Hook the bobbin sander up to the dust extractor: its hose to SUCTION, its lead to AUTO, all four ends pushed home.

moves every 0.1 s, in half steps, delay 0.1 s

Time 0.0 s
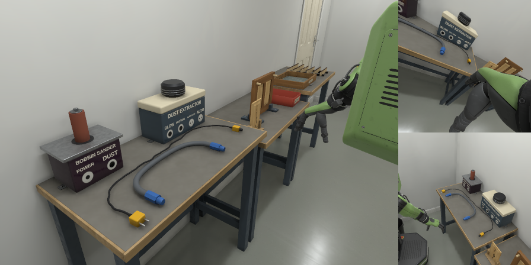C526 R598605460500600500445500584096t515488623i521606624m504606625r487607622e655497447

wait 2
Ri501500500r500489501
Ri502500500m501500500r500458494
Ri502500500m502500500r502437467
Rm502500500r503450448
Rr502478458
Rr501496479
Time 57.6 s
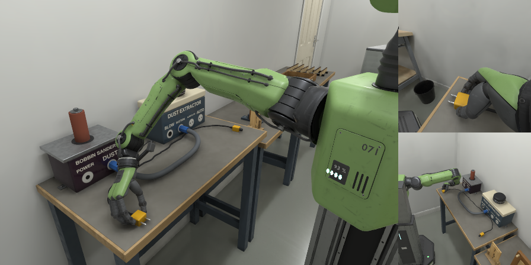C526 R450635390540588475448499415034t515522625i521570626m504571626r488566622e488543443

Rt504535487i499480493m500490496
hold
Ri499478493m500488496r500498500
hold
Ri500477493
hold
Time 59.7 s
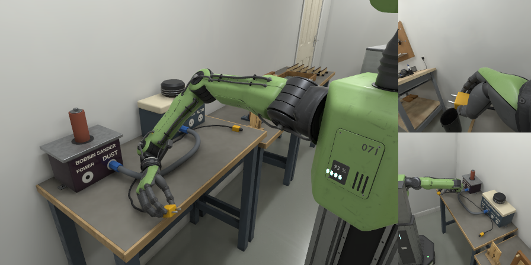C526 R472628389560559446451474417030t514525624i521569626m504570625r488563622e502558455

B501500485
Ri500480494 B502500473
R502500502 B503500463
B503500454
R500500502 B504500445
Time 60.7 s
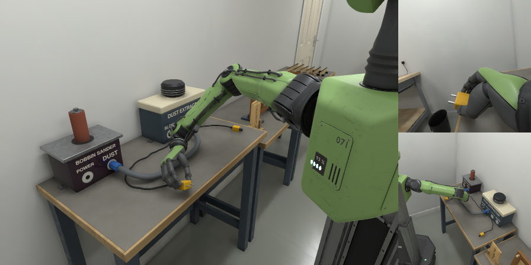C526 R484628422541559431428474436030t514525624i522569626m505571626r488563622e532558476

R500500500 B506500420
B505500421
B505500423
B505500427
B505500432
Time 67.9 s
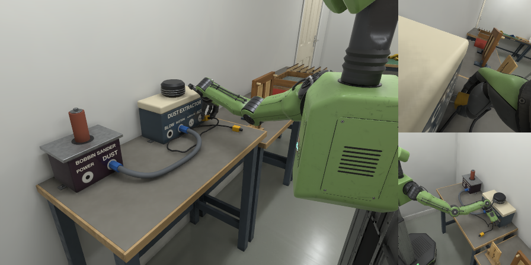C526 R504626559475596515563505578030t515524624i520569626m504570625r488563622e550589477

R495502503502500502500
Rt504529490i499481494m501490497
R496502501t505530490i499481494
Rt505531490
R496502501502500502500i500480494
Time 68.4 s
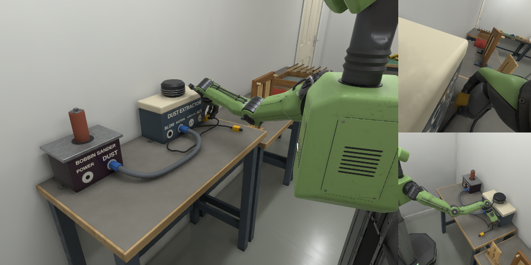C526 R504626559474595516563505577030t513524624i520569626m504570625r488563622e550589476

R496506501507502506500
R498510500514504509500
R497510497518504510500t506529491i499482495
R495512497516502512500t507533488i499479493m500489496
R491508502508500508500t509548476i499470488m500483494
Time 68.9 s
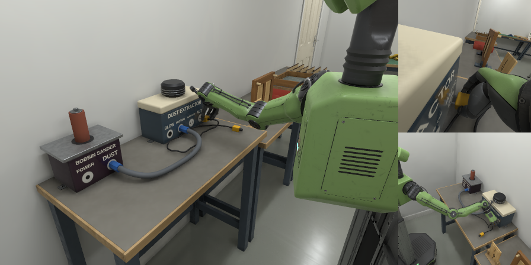C526 R504628559469591526565500576030t513524624i521569626m505570625r488563622e555593476

R488506508501500506500t510551473i499468486m500482493
R483504511t510552472i500466485m500481492r500499500
R483506513497498503500t511551472i500466485m500480492
R483506513497498505500
R479506514496500507500
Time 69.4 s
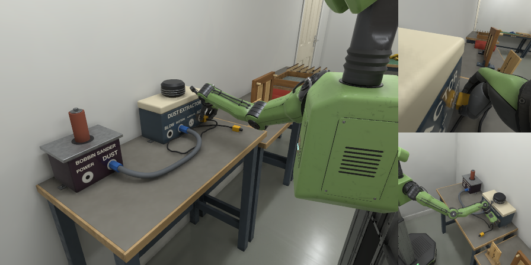C526 R502628561465590527565503576029t510525624i519568625m503570625r488562622e554593475

R474508517496502509500t512552471i501467486m502481493
R471508518496500509500
R469510520498498510500
R465510521500498510500
R463510518502498511500
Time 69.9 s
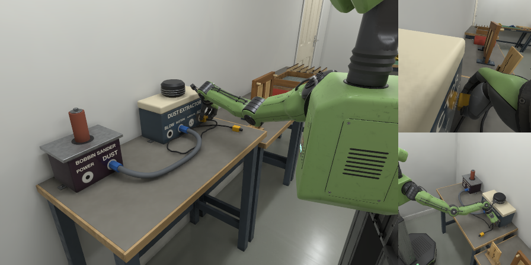C526 R501628562462590523567509574029t506525624i519567625m503570625r486563621e549589476

R466510517502500511500t515551473i500469487
R473510510505496503500
R483508504509490498500
R487506501509488496500t515549475i497471488m501482494
R490504500507490495500
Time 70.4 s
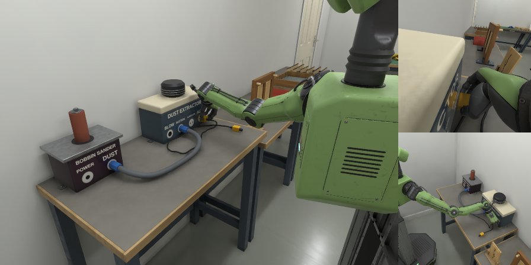C526 R501628562464590525567506574029t507525624i524567626m504571625r487563622e551591476

R489504502t513548476
R489506502
R491506502
R491506502502498502500
hold
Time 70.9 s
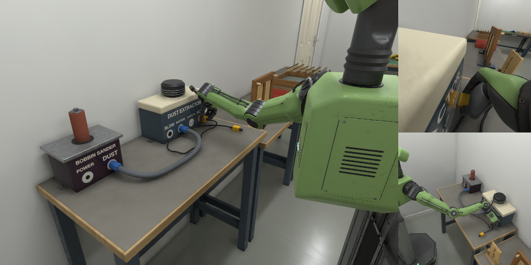C526 R501628562465590526564503576029t507526624i516569626m503571626r486563622e552592476

R498504502500500500500 B500500500
Ri503468487
hold
hold
Rt509548475i495470487
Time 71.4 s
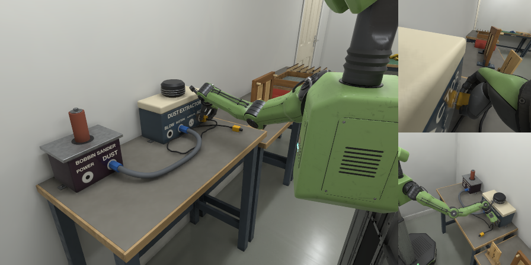C526 R502628561465590526565503576029t510525624i525568626m505571626r488562622e553592476

R493502505
Rt506538484i493477491m500486495
Rt501515497i494492498m499496499
Rt499500500i498502501m500501500r500501500
Rt501498500i501503500m500502500r500503500
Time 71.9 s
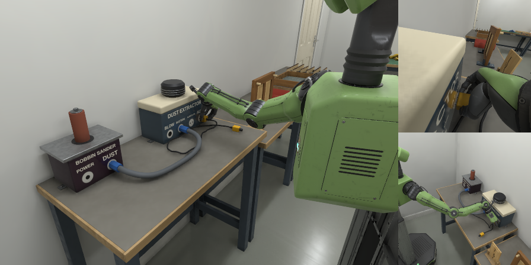C526 R502628561465590525565504575030t508524624i526568626m504571626r488562622e552592476

Rt501498500i501503500m500503500r500504500
Rt501497500i501504500m500504500r500506500
Rt504489500i499512500m500511500r500513501
Rt504491500i496513499m500508499r500519500
Rt504495500i496512499m500502499r501518500
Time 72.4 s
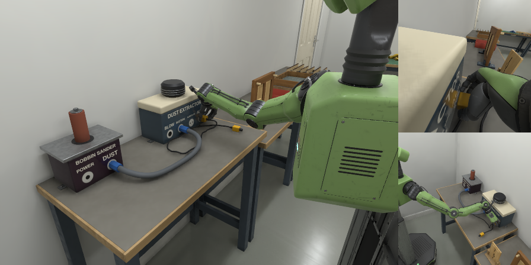C526 R501628562465590526565503576047t511516624i526576626m504580626r487571622e553592476

Rt503500500i495505499m500497499r501506500
Ri498498500r500498500
R505500497506496499500t501501500i499495500
R508500493511492498500
R510500492513490497500
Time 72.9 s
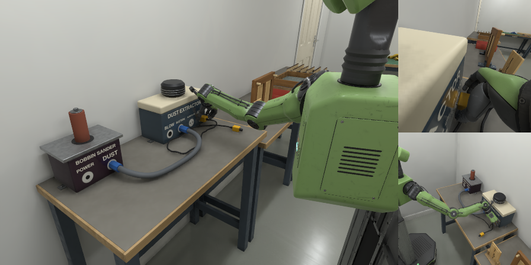C526 R501629561465589528563501578050t515514624i521580625m504579625r487580621e554593475

R508500490511492496500
R506500491507494497500
hold
hold
hold
hold
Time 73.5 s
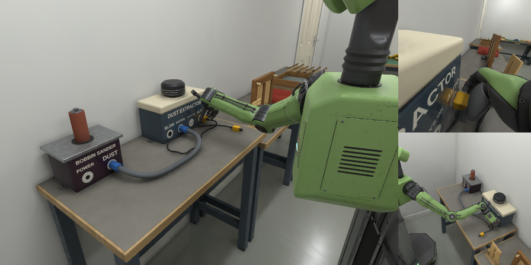C526 R503628560466588532559494581049t515515624i521579625m504579625r487580621e561596475

hold
R498500498
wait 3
R500500502498502500500
R499498506496502499500t500504500i500496500m500496500r500496500
Rt500511500i500489500m500489500r500488500
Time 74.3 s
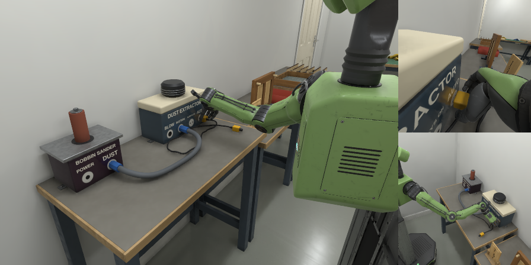C526 R503629560466588531559495580049t515515624i521579625m504579625r487580621e560596475

Rt500511500i500488500m500489500r500488500
Rt500507500i500494500m500494500r500495500
Rt501507498m500500499r500498500
Rt502520494i500491497m500496498
Rt503531489i499484495m500492497
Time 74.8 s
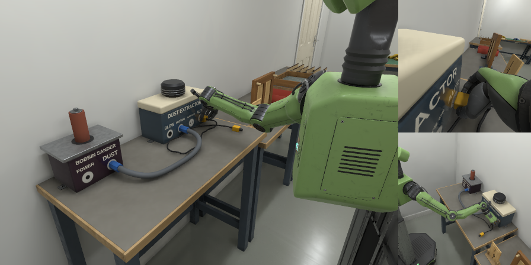C526 R503628561466589530559495580033t515522624i521570625m504571625r487569622e559596475

hold
Rt503530490i499481495m500489497r500497500
Rm500488497
Rt503530489
R500500500t503531489
hold
Rt504537485i500478493m500488496
R498500502500500502500t506547476i500471489m501484494
R495500505t507548474i499470488m501483493
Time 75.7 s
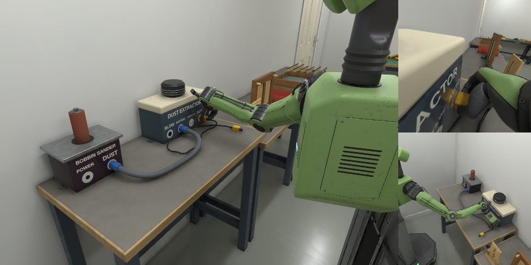C526 R502628560466589530559495580030t515525624i521569625m504570625r487565621e559596475

R487500511497500505500t507550473i498468487m501481493r500498500
R482502516494502507500
R480504518494502507500t512550473
R475506521496500507500t511551472
R471506522498498508500
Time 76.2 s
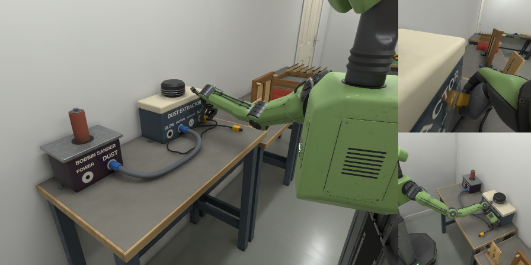C526 R502628562464589527562501579029t509524624i519567625m505569625r487564621e554593475

R466506523500496508500
R467508521500498508500
R469508518502498509500
R479506512507494504500
R487504503511490496500
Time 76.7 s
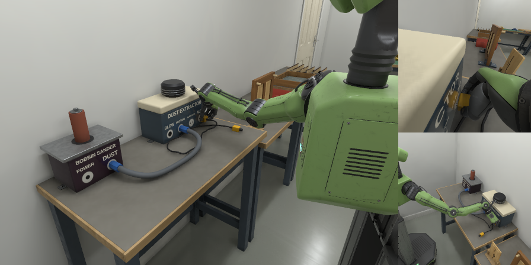C526 R501628562462589526564505577029t506525623i520567625m505569625r485565621e551591476

R492504500511488494500
R494502499509490496500
R496502501
hold
hold
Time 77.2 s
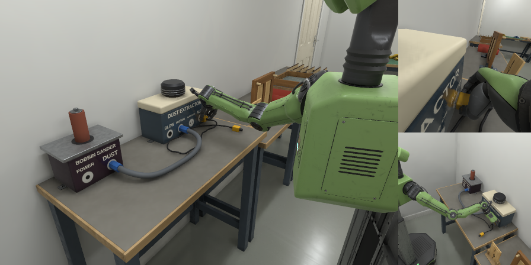C526 R502628561465589529560498580029t510525623i520569625m505570626r487564622e556595475

R498502502500500500500 B500500500
hold
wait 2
Rt506533488i500480494m499488496
Rt501506499i500496499m500498499r500499500
Rt500499500i500501500m500501500r500501500
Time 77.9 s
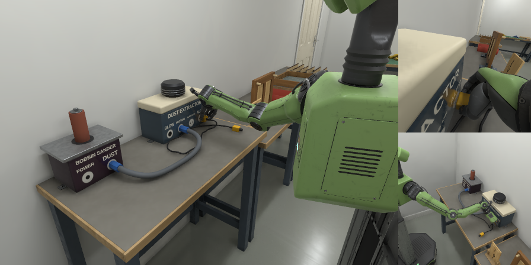C526 R502628561465589529561498579029t510525624i521569625m505570626r487564622e556594475

Rt500498500i500502500m501502500r500503500
Rt500497500i500503500m500503500r500505500
Rt501493500i500505500m500506500r500509500
Rt504490500i500510500m499510500r500517500
Rt504493501i500506500m499505500r501514500
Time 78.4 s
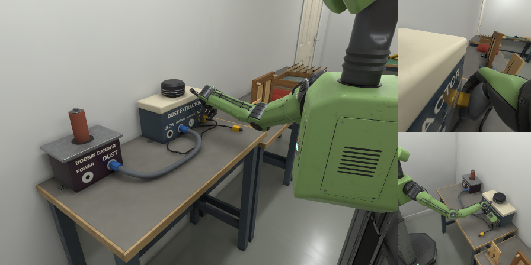C526 R501628561465589529560498580039t510520624i521573626m505575626r486568621e556595475

Rt504498501i500502500m499501500r501506500
hold
R503500497502500498500r500498500
R510500492507498497500
R513500489509496496500
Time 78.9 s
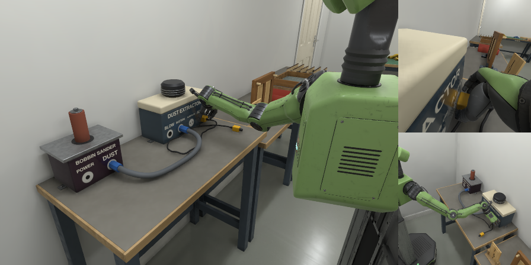C526 R501628561465589529560497580049t514515625i521579626m504579626r487580622e557595475

R508500492
hold
hold
hold
hold
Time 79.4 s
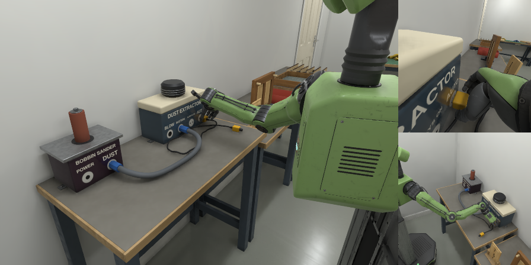C526 R503628560466588532559493581049t515515625i521579626m504579626r487579621e561597475

R498498502498502502500
R495500505496502501500t500504500i500495500m500495500r500496500
R495500503498502502500t500512500i500487500m500487500r500488500
Rt500512500r500488500
R500498500500500500500t500505499m500493499r500495500
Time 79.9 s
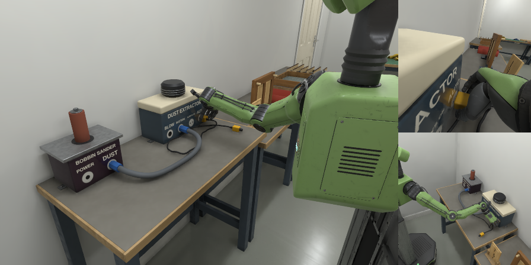C526 R503629561466589531560495580040t515519625i521573626m504574626r487574622e559596475

Rt501506498i500494498r500493500
Rt502520494i500488496m500494497r500495500
Rt503532489i499482494m500491496
Rt504534488i499480494m500489496
R500498498
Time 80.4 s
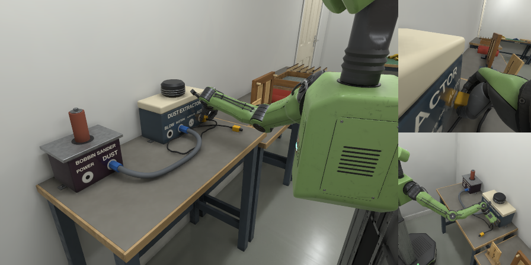C526 R503629561466589531560495580031t515524624i521569625m504569626r487563622e559596475

Ri500479493
hold
Rt503532488i499479493
hold
Rt503531489
hold
R500498500t505543480i499472489m501485494
R495498503500500502500t507549474i499468487m501482493
R492498507497500503500t507551473i500466486m501480493r500498500
R485500511497500505500
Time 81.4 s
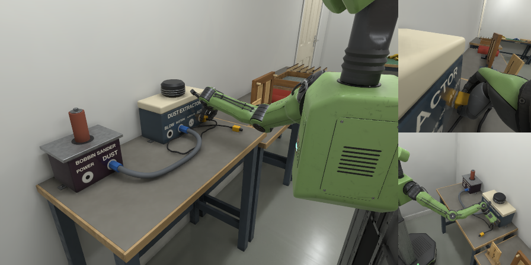C526 R502629561466589531560495580029t514525624i520569625m504570626r487563621e559596475

R480500516494500507500t509551472m501480492
R475502519494500507500
R473504521496500509500
R469504522500498510500
R467506521500496510500
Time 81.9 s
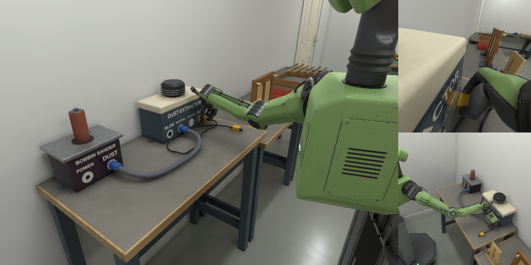C526 R502628562464589527562502578029t508523624i518567625m504568625r486561621e553592475

R467506519500498510500t514552473i502470487m501483493
R472504514505496507500t514551474
R482502506510492500500
R494500499511490494500t513549476i500471488m500483494
R497500495510490494500
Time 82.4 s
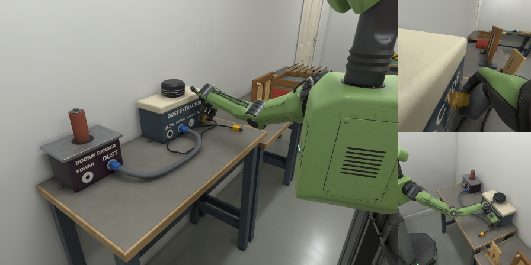C526 R501628562463589527563502578029t508524624i521567625m505568625r486562621e553593475

R499500496
R498500498504496499500
R500500498t509547477
R500500500
R500500500500500500500
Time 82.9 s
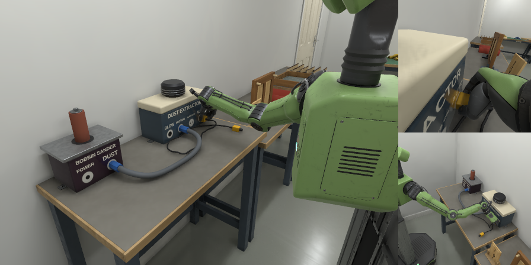C526 R501628562465589530559496581029t511524624i516568626m504569626r486561621e557595475

hold
Rt503526492i503483495m501491497
Rt500501500i500499500m500499500r499500500
Rt500499500i499501500m500501500r500502500
Rt500498500i499503500m500503500r500503500
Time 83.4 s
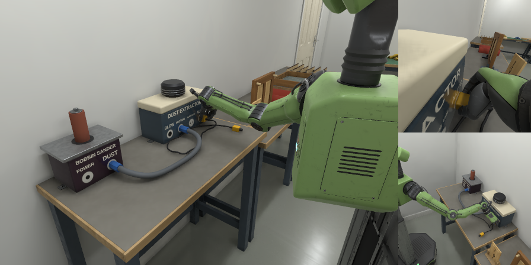C526 R501628562465589530559496581031t511523624i518569626m504569626r487561621e557595475

R498500498t500498500i499504500m500504500r500505500
R498500498t501494499i500507499m500507499r500512500
Rt502493499i501506499r500513500
Rt503497500i503504500r501510500
Ri503501500m500501500
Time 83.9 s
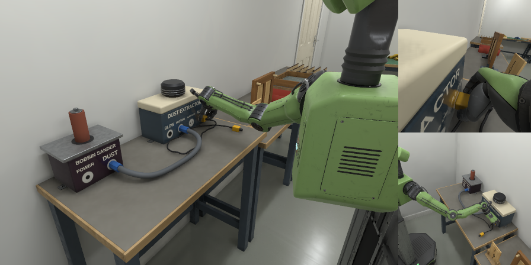C526 R501629562465589530559497580045t512516624i517576625m504576625r486573622e557595475

Rt502502501i503500500
R505490497500500498500t501500500i502501500m500502500r501502500
R510474492503500495500i501502500
R520458484508500492500r500502500
R530448474511496486500
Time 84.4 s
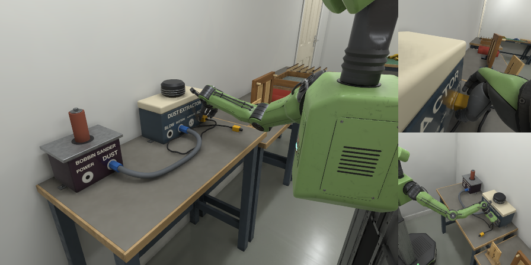C526 R502626561466589531559495580048t515516624i521578625m504578625r488578621e559595476

R543446462517492477500
R555452447525486471500
R562460434528482465500
R566466425529480463500
R560472425527482463500
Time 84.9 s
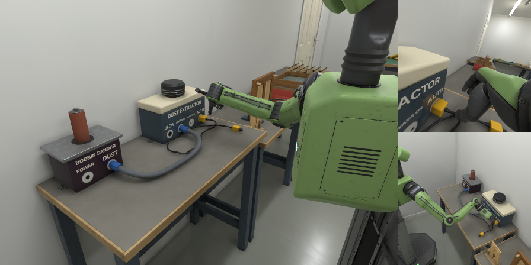C526 R515613550482588545547467582049t515515624i521579625m504579625r487579621e580592479

R550476431522484464500
R539480443518488467500
R528486455514490474500
R517492471508494483500
hold
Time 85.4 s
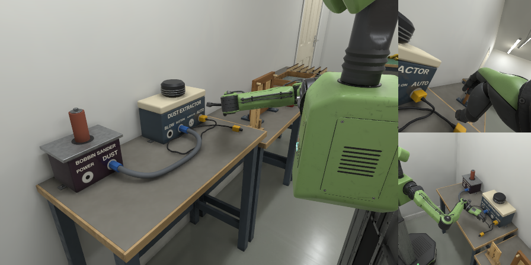C526 R528606533500579561521440577049t515515624i521579625m504579625r487579621e597573484

R500500498
hold
hold
R500496500
R500482500e500480500
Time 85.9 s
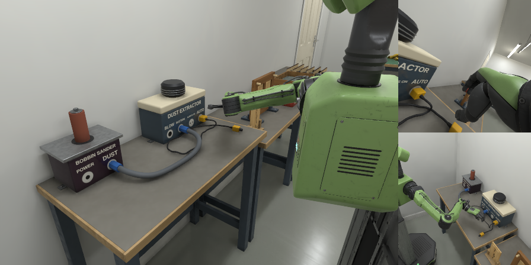C526 R529606532503579562519439577049t515515624i521579625m504579625r487579621e597571484

R500466500e500460500
R502452498e500450500
R502448498e500450502
R500448500e500452502
R500454500e500454500
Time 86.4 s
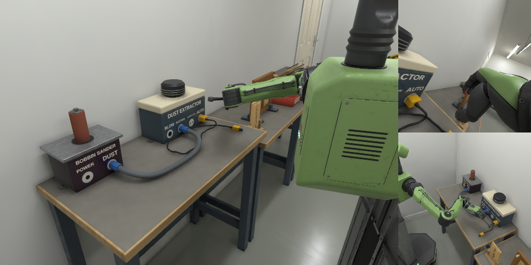C526 R529597531503579562519439577049t515515624i521579625m504579625r487579621e597562484

R500468500e502460500
hold
hold
R500500500
hold
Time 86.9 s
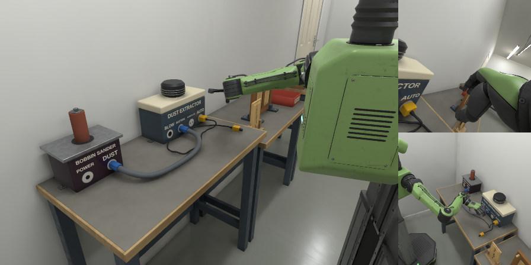C526 R529590532502579561519439577049t515515624i521579625m504579625r487579621e597555484

hold
hold
B500500505
B500500513
B500500523
B500500531
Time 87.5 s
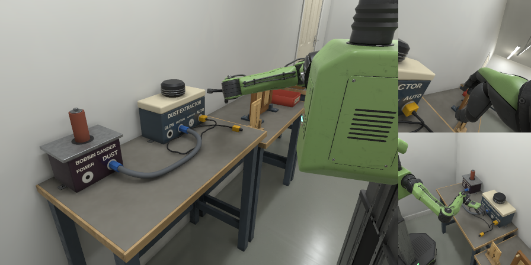C526 R527590531502579562518439577049t515515624i521579625m504579625r487579621e595555485

R497500497 B500500540
B500500548
B500500556
R498498500502500500500 B500500562
B500500567
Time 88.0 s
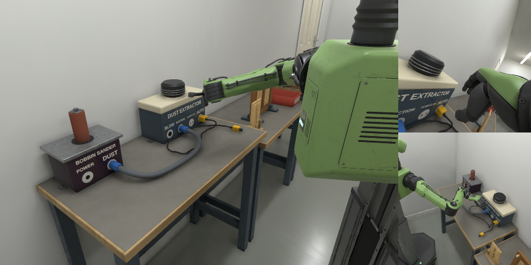C526 R500590520492579561505439579049t515515624i521579625m504579625r487579621e575555485

B500500572
R498500498500500500500 B500500577
B500500580
B500500581
B500500582
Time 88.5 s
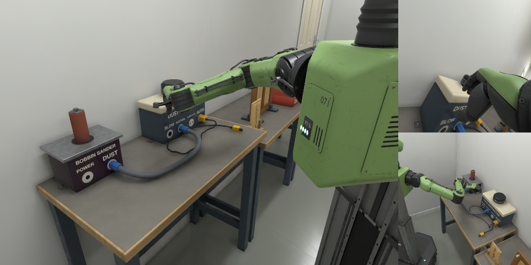C526 R459590492475579556483439578049t515515624i521579625m504579625r487579621e541555479

B500500582
B500500581
B500500579
B500500575
B500500571
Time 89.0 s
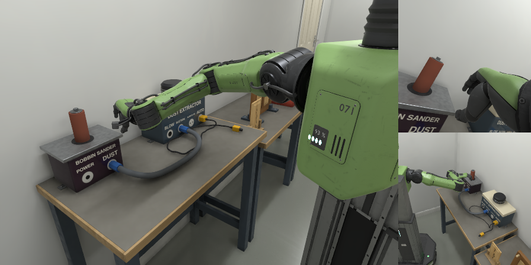C526 R424590450459579546461439569049t515515624i521579625m504579625r487579621e506555462

B500500566
B500500560
B500500553
R502500500 B500500545
B500500537
